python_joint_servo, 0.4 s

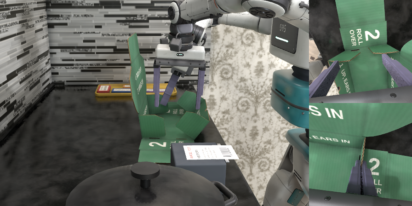R joints 99 46 -103 120 -111 78 -96, 478 -182 923, 38 -4 -92, -11 -99 0, 2. L joints 115 25 -110 98 -66 71 -29, 451 56 988, 3 -14 -99, 99 -10 4, 106. Torso joints 354. Base. Camera 539 1078 1291, -2 -96 -28, -100 2 0
right.servo_j([1.720, 0.796, -1.803, 2.094, -1.935, 1.358, -1.676])
right.gripper.move(0.002)
left.servo_j([2.007, 0.441, -1.923, 1.715, -1.160, 1.233, -0.513])
left.gripper.move(0.106)
torso.move(0.354)
base.move(0.000, 0.000, 0.000)

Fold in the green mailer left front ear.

right.servo_j([1.698, 0.787, -1.813, 2.052, -1.910, 1.334, -1.718])
right.gripper.move(0.000)
left.servo_j([1.988, 0.435, -1.932, 1.703, -1.173, 1.220, -0.520])
left.gripper.move(0.102)
torso.move(0.353)
